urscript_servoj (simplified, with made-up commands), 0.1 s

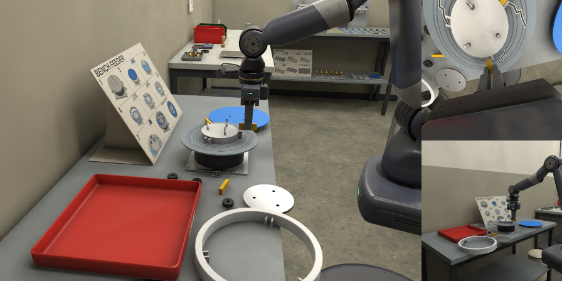R joints -19 30 82 0 68 0, 489 150 115, 0 0 -100, 32 -95 0, 7. Torso joints 455. Camera 216 1001 479, 37 -83 -42, -91 -42 1
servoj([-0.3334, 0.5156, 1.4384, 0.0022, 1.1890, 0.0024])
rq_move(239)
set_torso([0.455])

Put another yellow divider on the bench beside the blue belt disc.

servoj([-0.3114, 0.4872, 1.4169, 0.0012, 1.2400, -0.1501])
rq_move(255)
